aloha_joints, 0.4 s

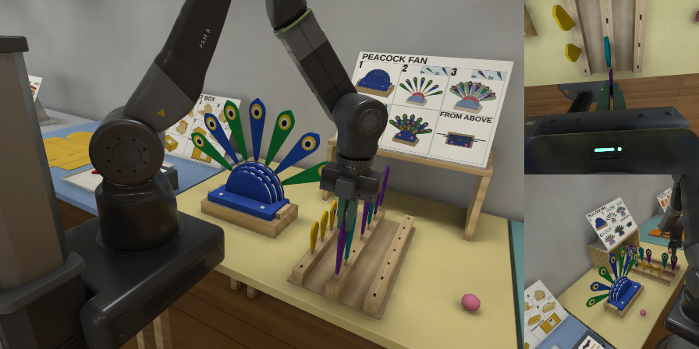R joints 45 38 104 0 37 -46, 300 -335 185, 0 0 -100, 1 -100 0, 5. Torso joints 536. Base. Camera -319 -504 557, 79 47 -40, 53 -85 3
[0.790, 0.664, 1.824, 0.002, 0.652, -0.798, 0.05, 0.536, 0.000, 0.000, 0.000]

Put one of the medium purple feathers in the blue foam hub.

[0.788, 0.635, 1.821, -0.002, 0.681, -0.792, 0.00, 0.536, 0.000, 0.000, 0.000]
